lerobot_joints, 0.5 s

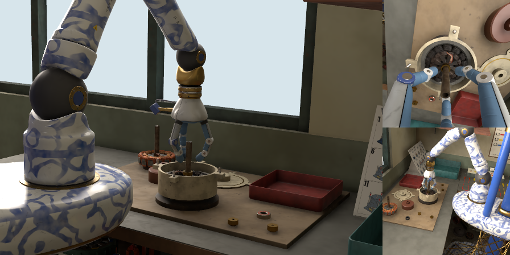R joints -20 24 -8 118 5 39 -2, 449 85 132, 0 -1 -100, 98 18 0, 40, tips 0 -28 147, 24 14 147, -24 14 147. Torso joints 558. Base. Camera -406 -1039 473, 60 78 -19, 80 -60 3
{"j1.pos": -19.6, "j2.pos": 23.6, "j3.pos": -8.4, "j4.pos": 117.7, "j5.pos": 4.9, "j6.pos": 39.2, "j7.pos": -2.2, "grip.pos": 28, "thumb_x.pos": 0.0, "thumb_y.pos": -27.8, "thumb_z.pos": 146.8, "index_x.pos": 24.2, "index_y.pos": 14.2, "index_z.pos": 146.7, "middle_x.pos": -23.9, "middle_y.pos": 13.8, "middle_z.pos": 146.6, "t1.pos": 557.9, "forward.pos": 0.0, "left.pos": 0.0, "turn_left.pos": 0.0}

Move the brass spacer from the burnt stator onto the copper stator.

{"j1.pos": -18.7, "j2.pos": 28.8, "j3.pos": -7.3, "j4.pos": 118.8, "j5.pos": 6.0, "j6.pos": 32.8, "j7.pos": -3.1, "grip.pos": 28, "thumb_x.pos": 0.0, "thumb_y.pos": -27.8, "thumb_z.pos": 146.9, "index_x.pos": 24.6, "index_y.pos": 14.3, "index_z.pos": 146.8, "middle_x.pos": -24.2, "middle_y.pos": 14.0, "middle_z.pos": 146.7, "t1.pos": 557.9, "forward.pos": 0.1, "left.pos": -0.1, "turn_left.pos": 0.0}
